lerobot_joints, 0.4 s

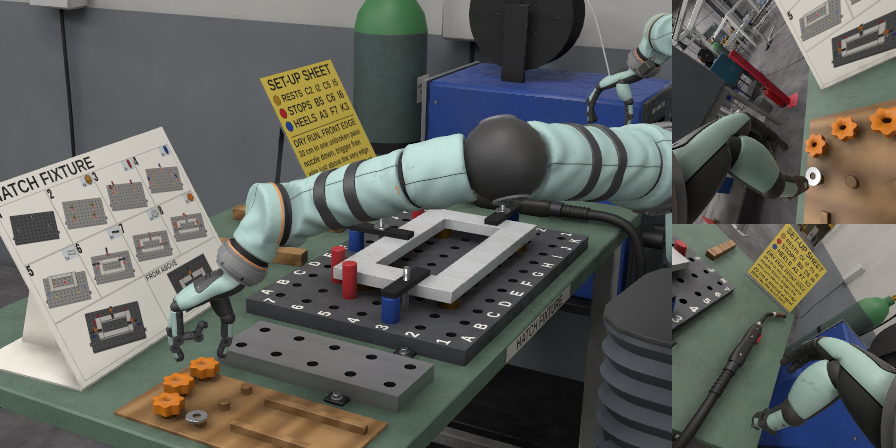R joints 31 130 -36 121 110 -38 42, 411 -440 186, 0 0 -100, 100 -8 0, 64, tips 13 1 104, 18 78 105, 3 77 105. L joints 70 101 -86 81 88 -51 73, 473 649 78, 0 0 -100, -68 -73 0, 25, tips 12 -14 104, 12 -66 106, 6 -36 62. Torso joints 251. Base. Camera -351 1454 623, 58 -75 -32, -79 -61 0
{"right_j1.pos": 31.4, "right_j2.pos": 129.8, "right_j3.pos": -36.1, "right_j4.pos": 121.5, "right_j5.pos": 110.3, "right_j6.pos": -38.3, "right_j7.pos": 41.8, "right_grip.pos": 79, "right_thumb_x.pos": 13.0, "right_thumb_y.pos": 1.0, "right_thumb_z.pos": 104.3, "right_index_x.pos": 18.0, "right_index_y.pos": 78.0, "right_index_z.pos": 105.4, "right_middle_x.pos": 3.0, "right_middle_y.pos": 77.2, "right_middle_z.pos": 104.9, "left_j1.pos": 70.0, "left_j2.pos": 100.6, "left_j3.pos": -86.3, "left_j4.pos": 81.3, "left_j5.pos": 88.1, "left_j6.pos": -50.7, "left_j7.pos": 72.9, "left_grip.pos": 31, "left_thumb_x.pos": 12.4, "left_thumb_y.pos": -13.8, "left_thumb_z.pos": 104.4, "left_index_x.pos": 12.2, "left_index_y.pos": -65.7, "left_index_z.pos": 105.7, "left_middle_x.pos": 5.5, "left_middle_y.pos": -36.4, "left_middle_z.pos": 62.3, "t1.pos": 250.6, "forward.pos": 0.0, "left.pos": 0.0, "turn_left.pos": 0.0}

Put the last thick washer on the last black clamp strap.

{"right_j1.pos": 31.4, "right_j2.pos": 129.8, "right_j3.pos": -36.2, "right_j4.pos": 121.5, "right_j5.pos": 110.3, "right_j6.pos": -38.3, "right_j7.pos": 41.8, "right_grip.pos": 79, "right_thumb_x.pos": 13.1, "right_thumb_y.pos": 0.3, "right_thumb_z.pos": 104.3, "right_index_x.pos": 18.2, "right_index_y.pos": 77.6, "right_index_z.pos": 105.5, "right_middle_x.pos": 3.0, "right_middle_y.pos": 77.2, "right_middle_z.pos": 104.9, "left_j1.pos": 64.5, "left_j2.pos": 97.0, "left_j3.pos": -87.9, "left_j4.pos": 76.0, "left_j5.pos": 85.5, "left_j6.pos": -42.0, "left_j7.pos": 70.8, "left_grip.pos": 31, "left_thumb_x.pos": 12.5, "left_thumb_y.pos": -13.8, "left_thumb_z.pos": 104.4, "left_index_x.pos": 12.2, "left_index_y.pos": -65.7, "left_index_z.pos": 105.7, "left_middle_x.pos": 5.6, "left_middle_y.pos": -37.1, "left_middle_z.pos": 61.7, "t1.pos": 250.6, "forward.pos": 0.0, "left.pos": 0.0, "turn_left.pos": 0.0}
